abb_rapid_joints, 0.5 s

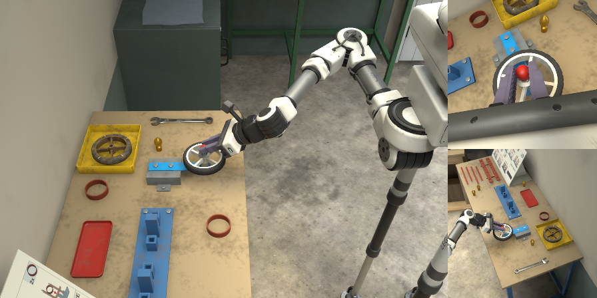R joints 84 101 -92 137 -139 66 85, 734 -137 120, 78 -22 -58, -27 -96 1, 19. Torso joints 609. Base. Camera 698 799 1013, -1 -72 -69, -100 2 0
MoveAbsJ [83.6,101.4,-92.5,136.6,-139.1,66.4,84.9], vmax, fine, tool0;
g_MoveTo 19.3;
Set_torso [608.5];
Set_base [0.0,0.0,0.0];

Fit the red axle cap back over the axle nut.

MoveAbsJ [83.3,101.4,-92.9,136.3,-139.0,66.3,84.9], vmax, fine, tool0;
g_MoveTo 0.3;
Set_torso [607.6];
